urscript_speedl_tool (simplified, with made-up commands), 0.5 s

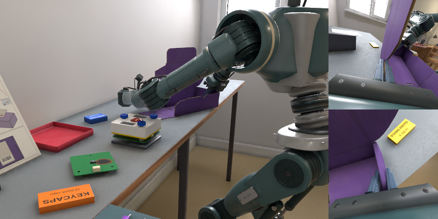R 210 335 1424, -35 83 42, 79 3 61, 17. L 9 315 1346, 78 9 62, 62 -2 -79, 2. Base. Camera 372, 0 27 96, 100 -2 0

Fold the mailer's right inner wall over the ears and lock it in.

right: speedl(in_tool([0.000, -0.001, -0.001, 0.00, -0.01, 0.00]), a=5)
right: rq_move(243)
left: speedl(in_tool([0.000, 0.000, 0.000, 0.00, 0.00, 0.00]), a=5)
left: rq_move(255)
set_base([0.000, 0.000, 0.000])
